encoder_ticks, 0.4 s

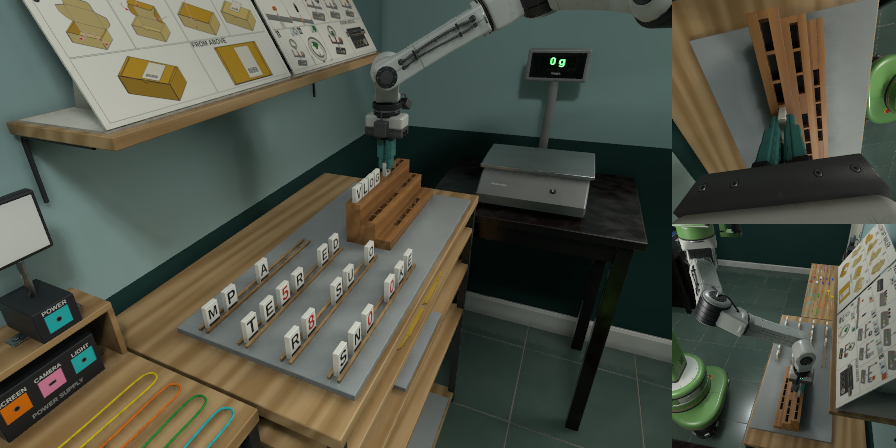R joints 72 92 -120 87 94 -60 -69, 779 -376 143, 0 0 -100, -99 12 0, 9. Torso joints 550. Base. Camera 511 656 520, 33 -83 -46, -94 -35 -4
2869,3096,687,3041,3116,1360,1259,9,550,0,0,2048

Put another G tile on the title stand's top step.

2868,3095,686,3040,3116,1361,1259,24,550,0,0,2048
